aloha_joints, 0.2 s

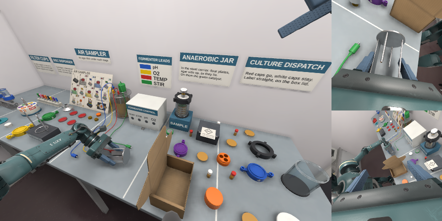R joints 113 60 -58 93 -45 92 5, 380 -205 579, 18 77 -62, 83 -45 -32, 110. L joints 48 47 -59 60 -62 83 -92, 481 259 39, -15 -76 -63, -99 8 14, 68. Torso joints 481. Base. Head 2 34. Camera 118 4 567, 83 3 -56, 4 -100 0
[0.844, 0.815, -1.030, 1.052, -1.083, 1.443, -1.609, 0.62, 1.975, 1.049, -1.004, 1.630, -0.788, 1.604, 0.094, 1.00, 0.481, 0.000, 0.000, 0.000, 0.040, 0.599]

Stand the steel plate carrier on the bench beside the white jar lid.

[0.902, 0.876, -1.025, 1.184, -1.103, 1.464, -1.512, 0.56, 1.974, 1.049, -1.004, 1.630, -0.788, 1.604, 0.094, 1.00, 0.481, 0.000, 0.000, 0.000, 0.040, 0.598]
